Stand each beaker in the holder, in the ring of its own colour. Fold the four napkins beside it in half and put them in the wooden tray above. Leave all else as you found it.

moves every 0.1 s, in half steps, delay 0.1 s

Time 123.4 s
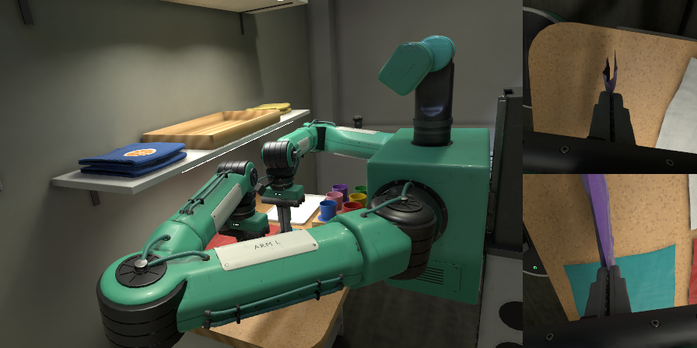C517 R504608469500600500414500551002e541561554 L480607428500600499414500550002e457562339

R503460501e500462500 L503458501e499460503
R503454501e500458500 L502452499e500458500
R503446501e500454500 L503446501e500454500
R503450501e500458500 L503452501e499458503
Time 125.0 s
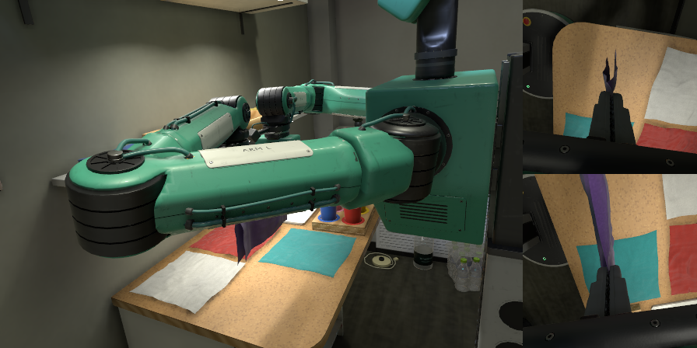C517 R503573469500600500414500551002e541527554 L480572428500600499414500550002e458527339

R504462500e501464502 L504460500e498464501
R503462501e501464502 L504462500e498464501
R503456501e501460502 L503456501e498460501
R504456502e501460502 L503456501e499458503
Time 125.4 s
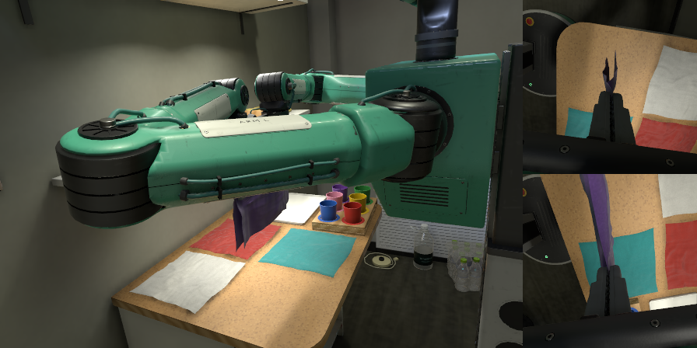C517 R504563469500600500414500551002e541518554 L480562428500600499414500550002e458519338

R505456501e501460502 L503454501e499458503
R503456501e500460500 L503456501e499458503
R503460501e500462500 L503460501e498462501
R503458501e500460500 L503458501e498460501
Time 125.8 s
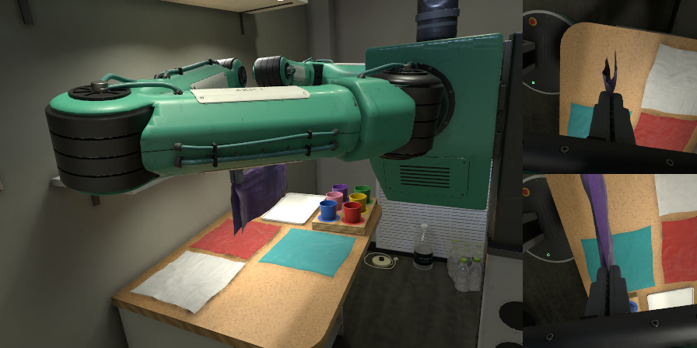C517 R504554469500600500414500551002e541509554 L480553428500600499414500550002e458510338

R503452501e500456500 L503452501e499456503
R503456501e500460500 L504456500e499458503
R504456500e501460502 L504456500e498458501
R504454500e501458502 L503454501e498456501
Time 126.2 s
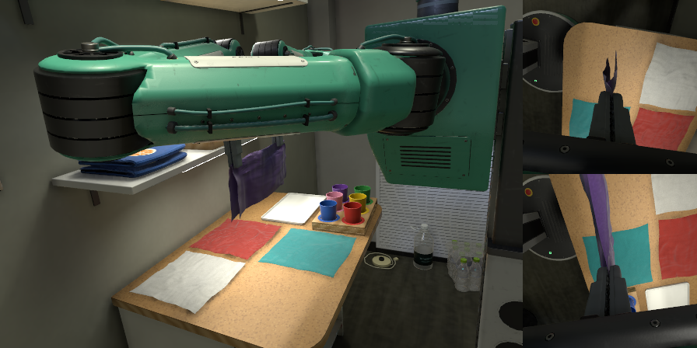C517 R504545469500600500414500551002e541500554 L480544428500600499414500550002e458501338

R503452501e501456502 L503452501e499456503
R504458502e501460502 L503456501e499460503
R504458502e501460502 L503456501e499460503
R503456501e500460500 L504456502e498460504
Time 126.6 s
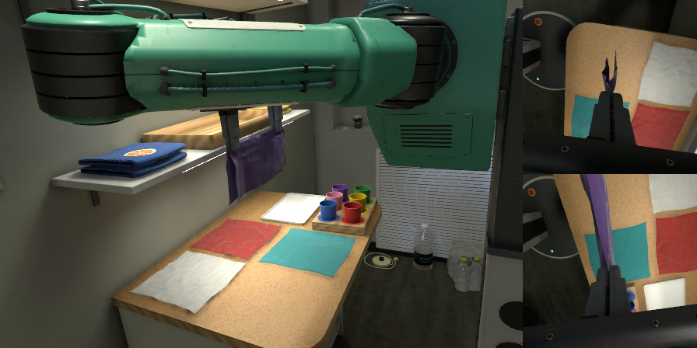C517 R504537469500600500414500551002e541491554 L480536428500600499414501550002e458491338

R503456501e500460500 L505456501e499458503
R504462500e500466500 L504462500e500464500
R504468500e501470502 L503466501e498470501
R503474501e501474502 L503474501e498470501
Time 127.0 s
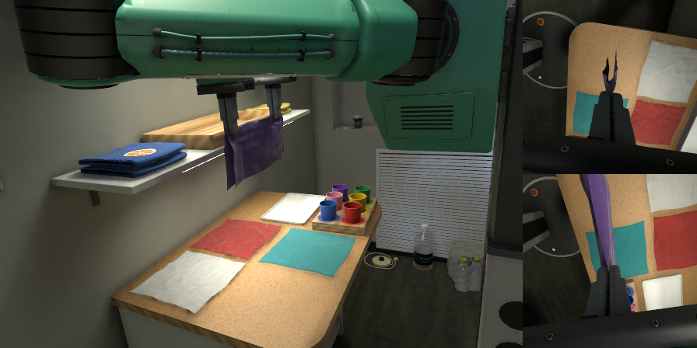C517 R504529468500600500414500551002e541483554 L480528428500600499414500550002e458483338

R504482502e501480502 L503482501e498476501
R504490502 L503490501
hold
R503498501
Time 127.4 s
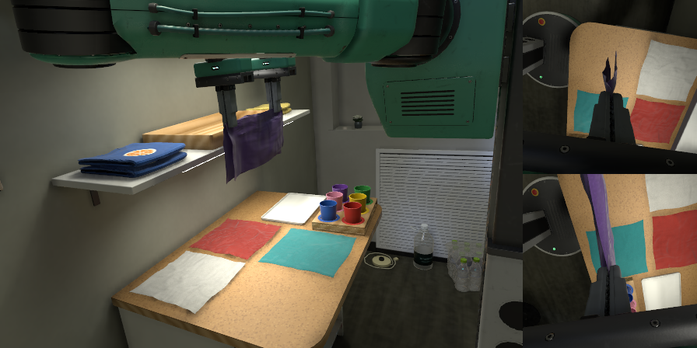C517 R504527469500600500414500551002e541480554 L480526428500600499414501550002e458480338

hold
hold
hold
hold
hold
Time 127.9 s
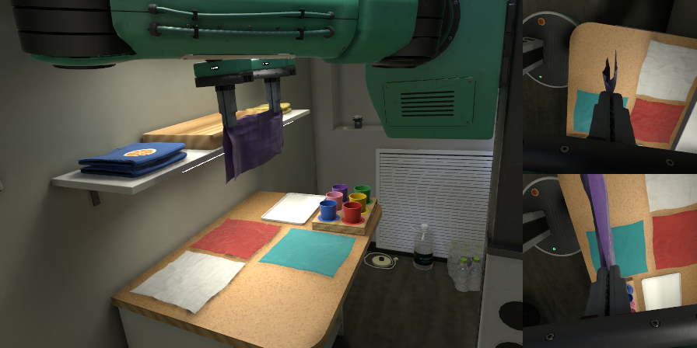C517 R504527469500600500414500551002e541480554 L480526428500600499414500550002e458480338

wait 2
R503496505 L504496507501500502500
R503494512501500502500 L505494511502500503500
R505490523503500505500 L504490521503500505500
R505488532505500509500 L503488531504500507500
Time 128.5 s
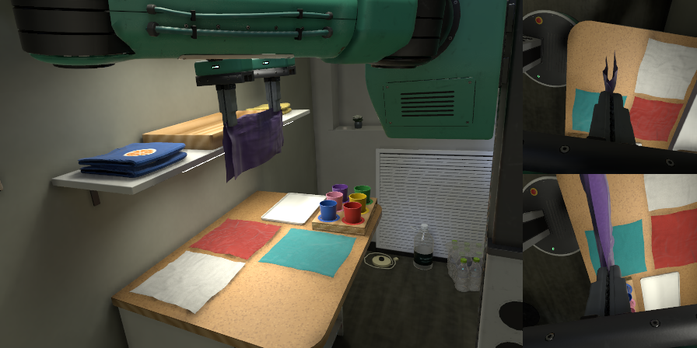C517 R503526471499600501414498551002e543479556 L480525430498600501414498550002e457480341

R503484543506500510500 L504484542505500511500
R502480553507498512500 L505480551506500513500
R503478559508498514500 L504476561508500514500
R503476563509500515500 L503474566509498515500
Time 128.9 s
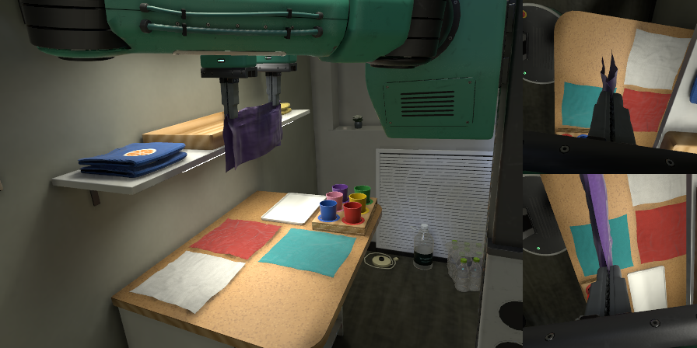C517 R503522481490599506414488550002e550476562 L480521440490599505414489550002e453477351

R503474566509500515500 L503474566510498517500
R501474567509498515500 L503474566509500515500e489476563
R501476567509498515500 L503474566509500515500
R502476564509500515500 L505474565510500517500
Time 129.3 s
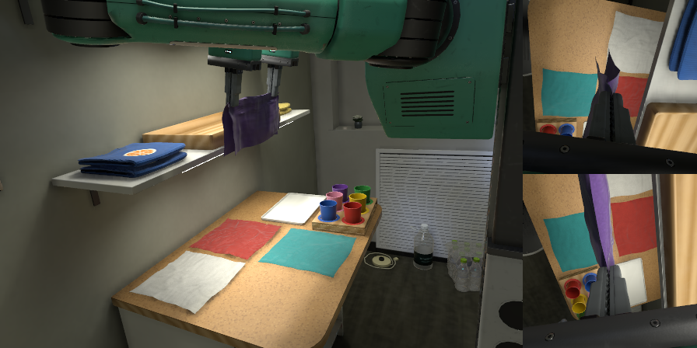C517 R503517496479597512416476548002e561474570 L480516455479597512416476548002e451472365

R502474564508500516500 L503476563510500517500
R502474564508500516500 L502474564509500515500
R502474564509498515500 L503474566509498515500
R502474564510498517500 L503474566510498517500
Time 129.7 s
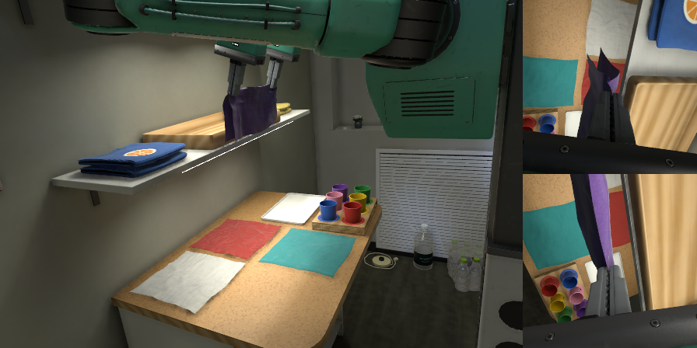C517 R503512510468593518419463545002e574473576 L480511469468593518419463545002e451468379

R501474563510500517500e562494525 L502476564510500517500
R499476564509500515500 L501476563508500516500
R496478563509500515500 L497478560509500515500e512478554
R492482564509500515500 L492482561509500515500
